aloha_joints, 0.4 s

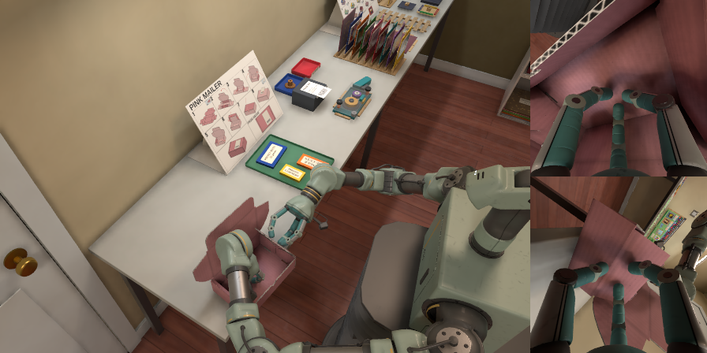R joints 30 35 -32 113 -115 65 129, 482 -43 87, 27 89 -37, 10 36 93, 34, tips 0 -25 147, 21 12 146, -21 12 147. L joints 74 25 -78 85 -131 105 99, 533 85 18, -4 -17 -99, 28 94 -17, 17, tips 0 14 145, 15 -10 147, -15 -9 147. Torso joints 266. Base. Camera 270 568 1105, 26 -61 -75, -92 -39 0
[1.286, 0.441, -1.359, 1.491, -2.287, 1.831, 1.719, 0.12, 0.000, 0.014, 0.145, 0.015, -0.010, 0.147, -0.015, -0.009, 0.147, 0.515, 0.614, -0.554, 1.980, -1.999, 1.129, 2.255, 0.24, 0.000, -0.025, 0.147, 0.021, 0.012, 0.146, -0.021, 0.012, 0.147, 0.266, 0.000, 0.000, 0.000]

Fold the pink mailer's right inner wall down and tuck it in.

[1.259, 0.439, -1.360, 1.477, -2.289, 1.808, 1.715, 0.00, 0.000, 0.004, 0.140, -0.003, 0.001, 0.136, 0.002, 0.001, 0.136, 0.492, 0.608, -0.558, 1.950, -1.984, 1.112, 2.211, 0.25, 0.000, -0.025, 0.147, 0.021, 0.012, 0.146, -0.022, 0.012, 0.147, 0.265, 0.000, 0.000, 0.000]
